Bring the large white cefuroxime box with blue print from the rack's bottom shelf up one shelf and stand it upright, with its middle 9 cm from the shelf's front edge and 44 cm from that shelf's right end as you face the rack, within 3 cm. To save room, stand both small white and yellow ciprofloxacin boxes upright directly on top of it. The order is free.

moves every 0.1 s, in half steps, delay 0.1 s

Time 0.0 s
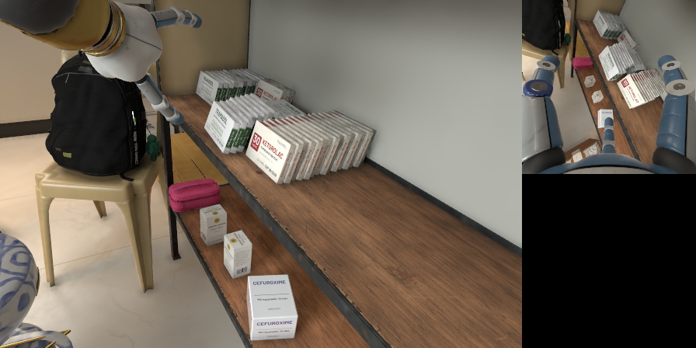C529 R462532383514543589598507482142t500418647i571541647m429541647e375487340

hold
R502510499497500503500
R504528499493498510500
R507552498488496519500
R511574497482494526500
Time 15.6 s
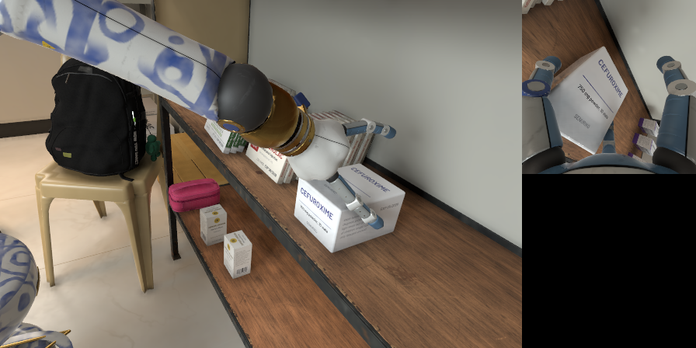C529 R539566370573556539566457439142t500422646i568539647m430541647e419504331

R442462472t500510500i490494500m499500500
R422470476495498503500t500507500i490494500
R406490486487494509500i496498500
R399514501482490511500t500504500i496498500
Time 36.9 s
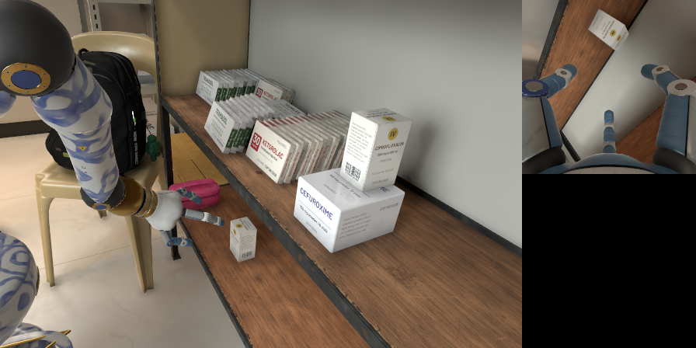C529 R470631421563561548549421537102t500441647i551529647m449529647e439523349

R491572583500516500500
R499564571502514501500
R508552557502512499500
R513538540502510501500
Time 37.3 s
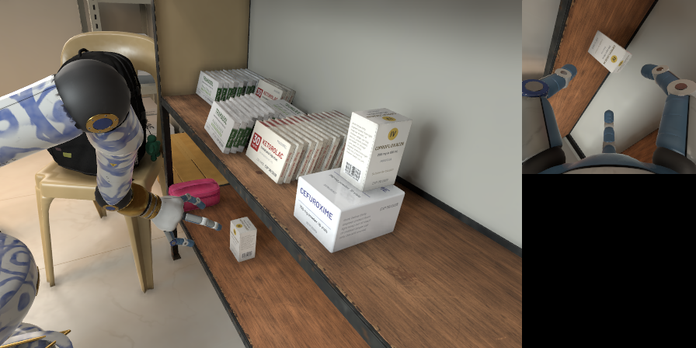C529 R468646437568561541552420531102t500441647i551529647m449529647e444541369

R513524525502508501500
R511510512
hold
hold
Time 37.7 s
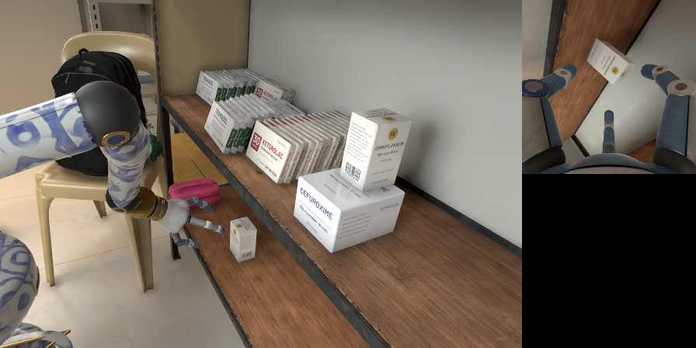C529 R471652443571560537553420528102t500441647i551529647m449529647e444549375

hold
R512510508
R527522515500498500500e505524504
R540532519e507534504
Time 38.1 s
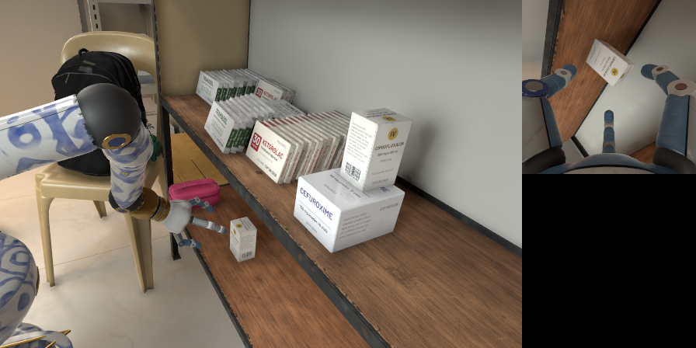C529 R472653444571560537553420528102t500441647i551529647m449529647e444550375

R545538522e507538504
R549540525e506546508
R549538525
R542534521
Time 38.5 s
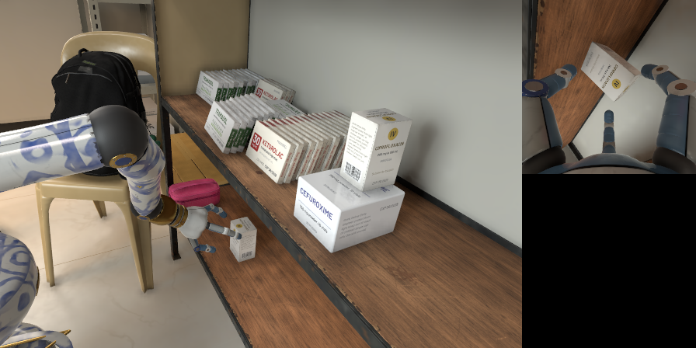C529 R483662449571560538553420528102t500441647i551529647m449529647e445558377

R533528516
R524520511
R516512509
hold
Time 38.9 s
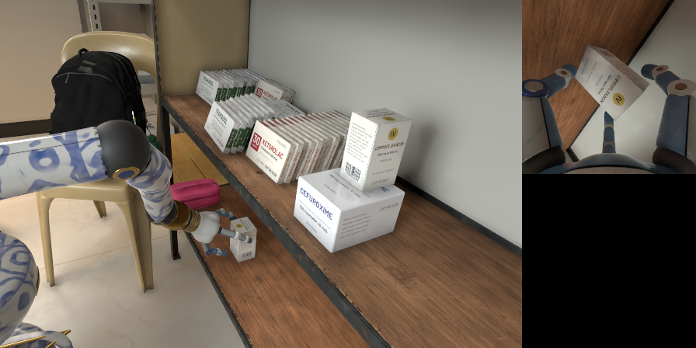C529 R489668453571560538553420528102t500441647i551529647m449529647e445565379

R502500501
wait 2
Rt500505500i497499500m502499500
Rt500507500i496497500m504498500
Ri496497500
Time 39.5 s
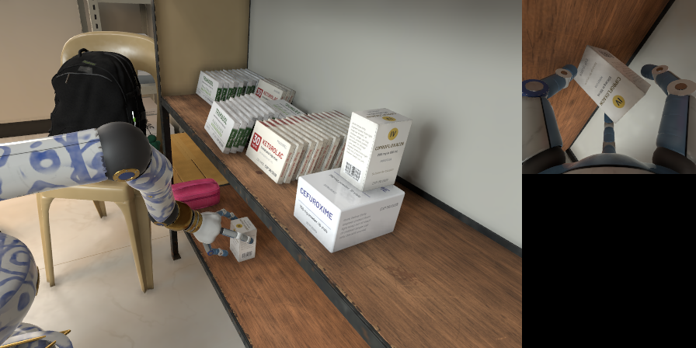C529 R490668453570560538553420528099t500443647i550529647m450529647e445566380

Rt500502500i496497500m504498500
Ri495498500m504498500
Rt500501500i495498500m504497500
Ri495498500m504497500
Rt500503500i496497500m504497500
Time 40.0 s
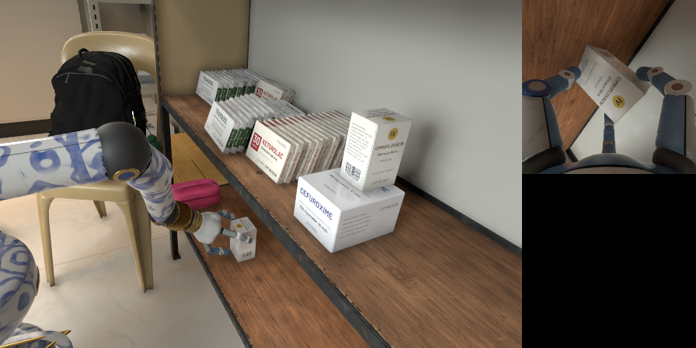C529 R490668453570560538553420528088t500447647i544526646m455526647e445566380

Rt500505500i496497500m504498500
Ri496497500m504498500
Rt500505500i500501500m504498500
Rt500505500i501501500m504498500
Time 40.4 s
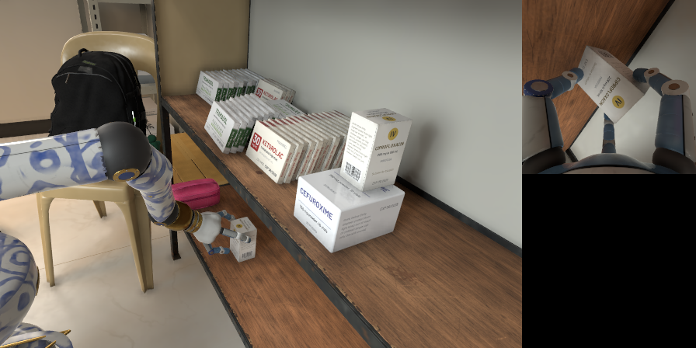C529 R490668453570560538553420528079t500452647i540523647m459523647e445566380

Rt500505500m500501500
Rt500505500m499501500
Rt500505500
Rt500505500
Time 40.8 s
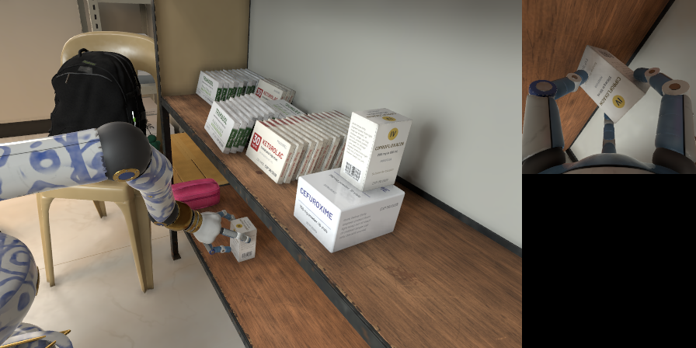C529 R490668453570560538553420528075t500458647i542524647m459523647e445566380

Rt500505500
Rt500505500
Rt500505500
Rt500505500
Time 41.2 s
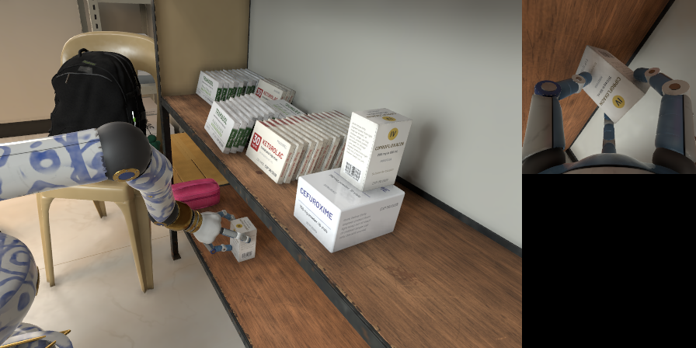C529 R490668453570560538553420528071t500464647i542524647m459524647e445566380

Rt500505500
Rt500505500
Rt500505500
Rt500505500
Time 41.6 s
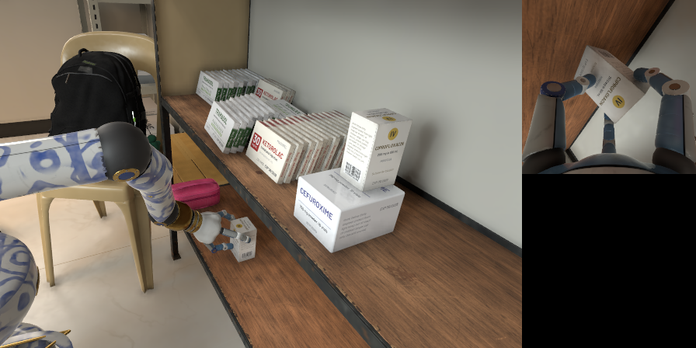C529 R490668453570560538553420528067t500470647i542524647m459524647e445566380

Rt500505500
Rt500505500
Rt500505500
Rt500505500
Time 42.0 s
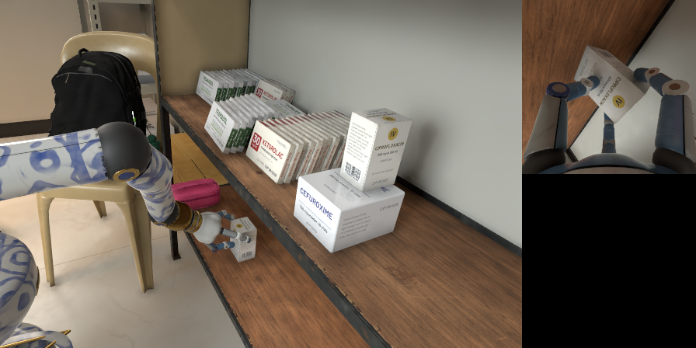C529 R490668453570560538553420528063t500476647i542524647m459524647e445566380

Rt500502499i496498500m504497500
Rt500504498i492495499m508495499
hold
Rt500505498i490495498m510495498
Rt500505498i489495498m511495498
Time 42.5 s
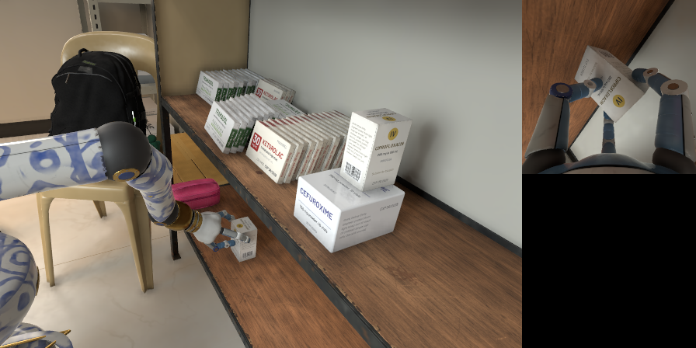C529 R490668453570560538553420528057t500481645i540522646m461522647e445566380

Rt500505498i488494498m512494498
Ri487494498m513494498
R500498500
R500486500
R499472498i487495498
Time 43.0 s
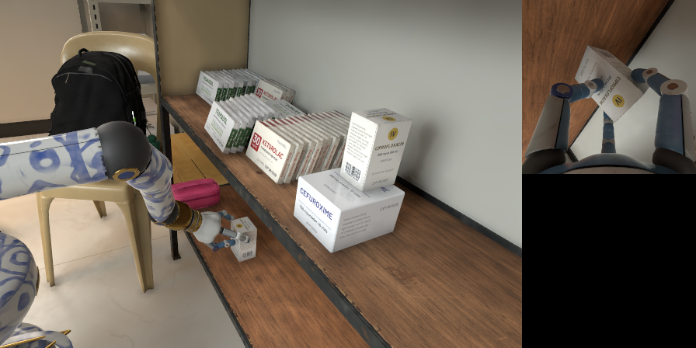C529 R489668453570560538553420528054t500483645i539521646m461520647e445566380

R492454485500498500500i487497498m513497498
R486442471500494500500e507442462
R477432447500484500500i486498498m514498498e512428435
R470430428498474499500e511416411
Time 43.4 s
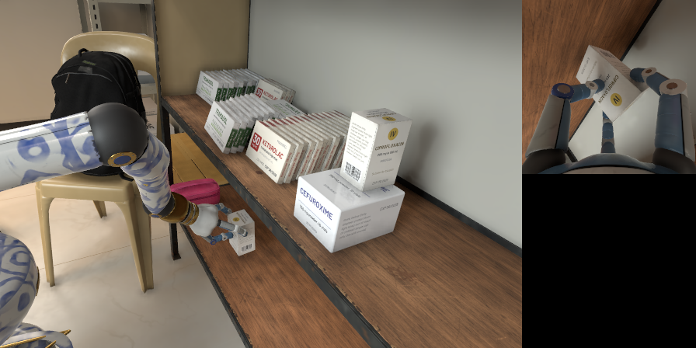C529 R487657448569560540552420530052t500484644i539520646m461519647e446557375

R466430419498468501500t500501500
R465430416499468502500i486498498m515498497
R466430414499470502500
R468432415499472502500
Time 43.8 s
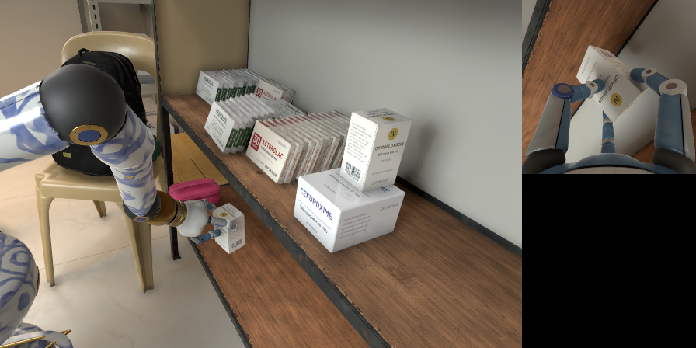C529 R479642431558561554545421542053t500484644i539520646m462519647e446539355

R472430414499474502500i486499498m514499498
R476428415498476499500
R478426416498480499500m514499497e436438388
R482424417499484502500t500499500e426446385
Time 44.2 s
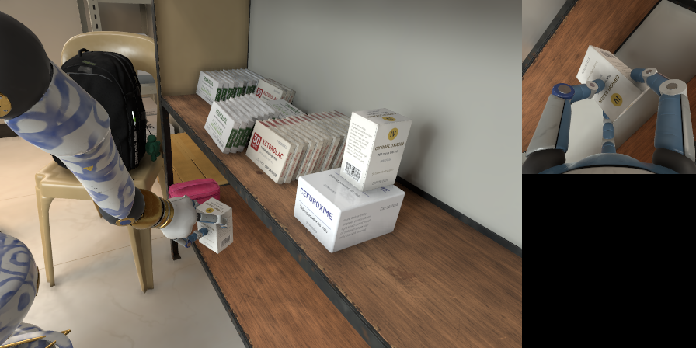C529 R473627414547562562537422550053t500484644i539521646m462520647e438522333

R488420417499488502500e414452390
R496418419498490501500
R503416421
R511414424m514499498
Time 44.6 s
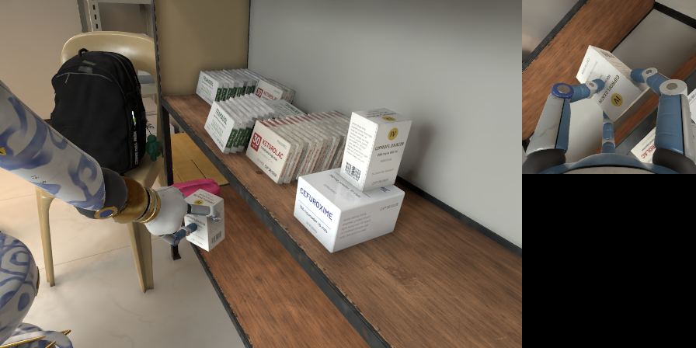C529 R471610396542564565534423554053t500484644i539521647m462520646e420511311

R518412428499504502500t500500501
R525410432499508502500
R530410436500512500500m515499497
R538410438500514500500t500499500
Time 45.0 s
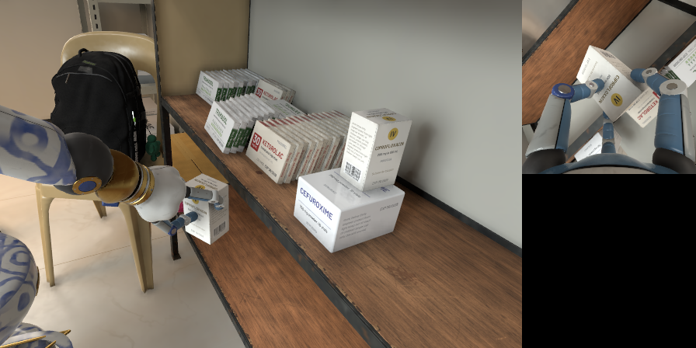C529 R475592381543565562537424554053t500484645i539521647m462520646e401508295

R544410445500518500500
R550408446500522500500i485499497
R555412452500526500500
R560414456500528500500
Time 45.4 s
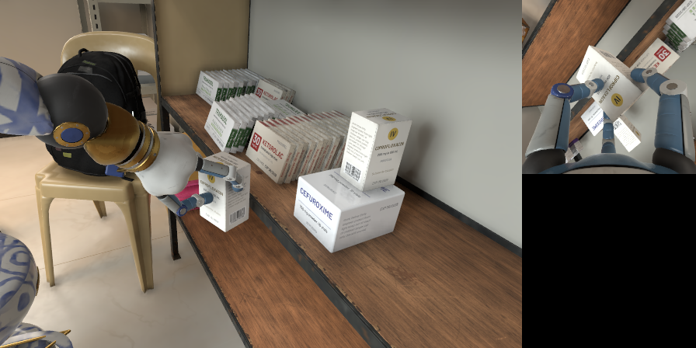C529 R483575371550566556544425550054t500483645i539521647m462520646e389505293

R564418461499530502500
R572422463499532502500
R580430470500532500500
R586438478501530498500
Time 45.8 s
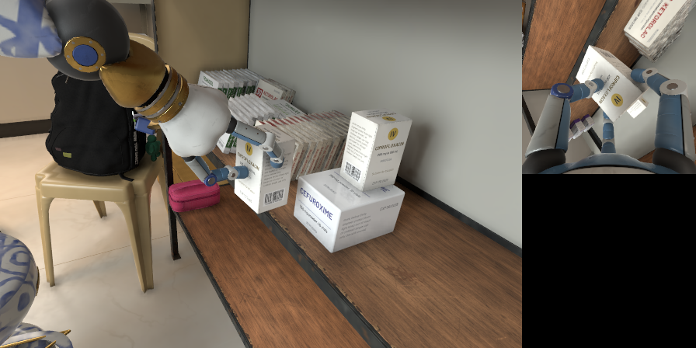C529 R500556361561568542556426538054t500483645i539521646m462520646e387498303

R586452491499520498500
R580468504
R565488512
R552504516
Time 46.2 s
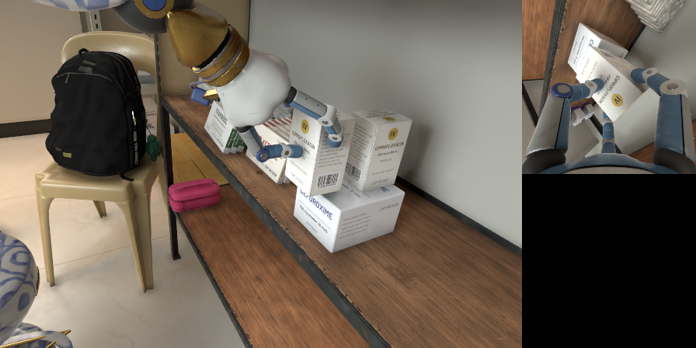C529 R517547359565568534560426531054t500483645i539521646m462520646e398497312

R536510513
R524510511
R511506505
R504504501
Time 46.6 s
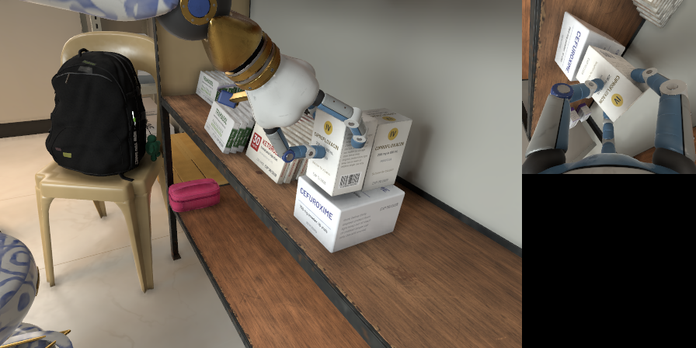C529 R524549362566567534560426532054t500483645i539521646m462520646e406500314

hold
hold
hold
R498502499502500499500
R497504497504498499500
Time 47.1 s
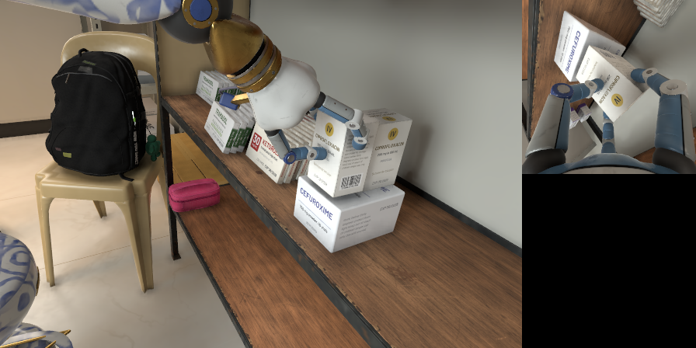C529 R524549362566567534559426531054t500483645i539521646m462520646e406500314

R499506498504498499500
R500508500
R499508502
R498508499
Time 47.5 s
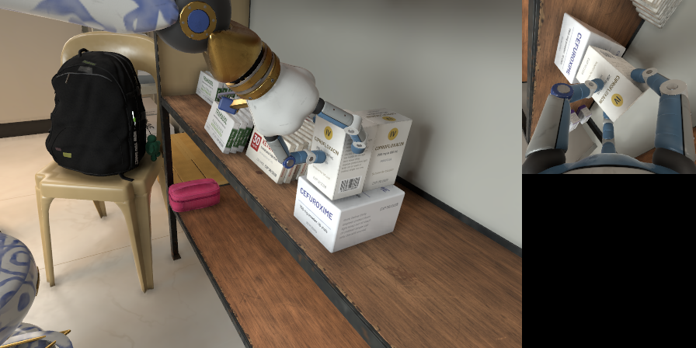C529 R524551362566566536559425530054t500483645i539521646m462520646e406501313

R499508498
R500498500t500504498i488494498m511494498
hold
hold
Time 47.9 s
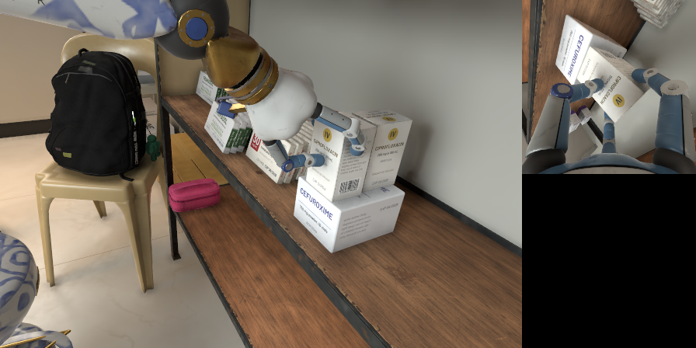C529 R524552362566566536559425530055t500483645i539522646m462522646e406501312

Ri488496498m513496498
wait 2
Ri489497498m511497498
Rt500501500i495499500m504499500
Rt500499500i501500500m499500500
Ri501501500m499501500
Rt500498500i501501500m499501500
Rt500497500i501501500m499501500
Rt500494501i503502500m497502500
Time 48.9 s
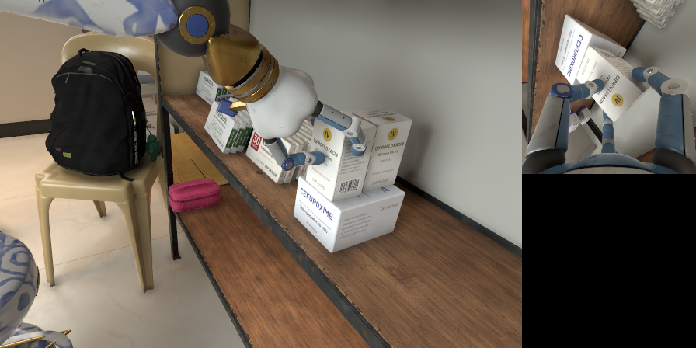C529 R524551362566566536559425530057t500483644i541521647m460521647e406501313

Rt500481502i508507500m492506500
R500500500t500472503i512509500m488508500
Rt500470502i514510500m485510500
Rt500476501i512508500m487509500
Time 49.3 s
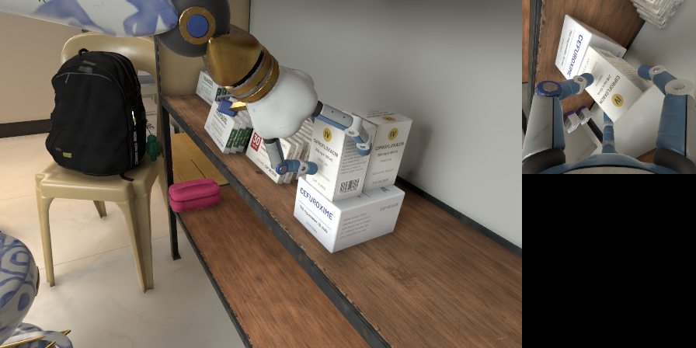C529 R524552362566566536559425530086t500461647i550528647m451527647e406501313

Rt500485500i507505500m493505500
Ri502501500m499501500
Ri498499500m502499500
Ri497498500m504498500
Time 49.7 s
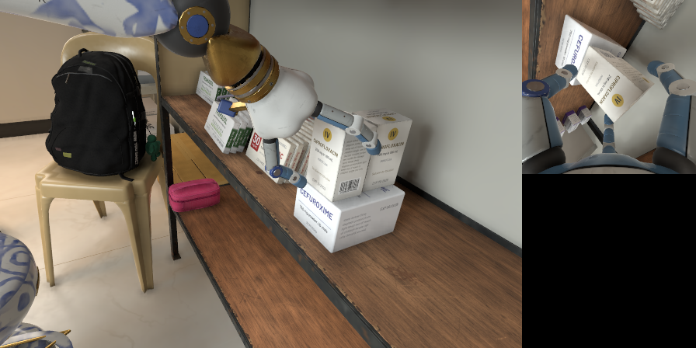C529 R524552362566566536559425530113t500442647i559534647m442533647e406501313

Ri496498500m504498500
Ri496498500m504498500
Ri495498500m504498500
R497498497t500492500i503502500m496502500
R486494491t500486500i509506500m490506500
R469486484t500482500i515508500m485509500
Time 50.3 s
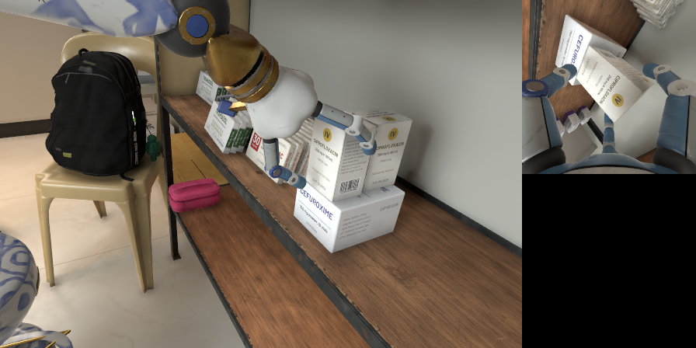C529 R524551362566566536559425530106t500440647i553531647m447531647e406501312

R449478474t500483499i514508499m486508499
R435470466t500490499
R430468462t500497500i504502500m496502500
R432470462t500499500
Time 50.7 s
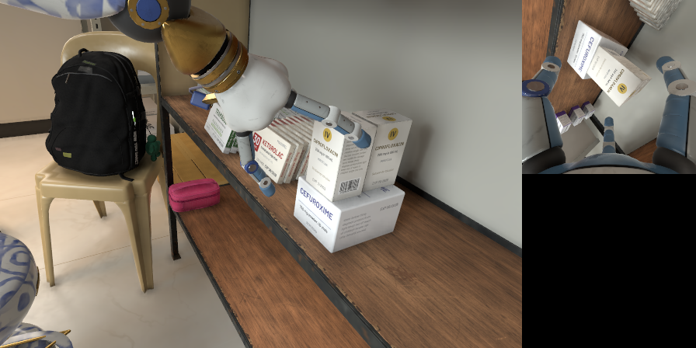C529 R516548357566566536559425530142t500420647i569540647m431540647e395497310

R441474467
R453480475
R467486484
R478490489
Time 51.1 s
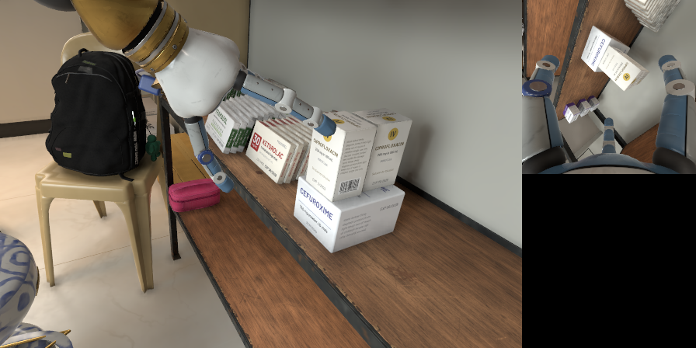C529 R501541349566566536558425530142t500418646i571541647m429541647e381495308

R489494495
hold
hold
hold
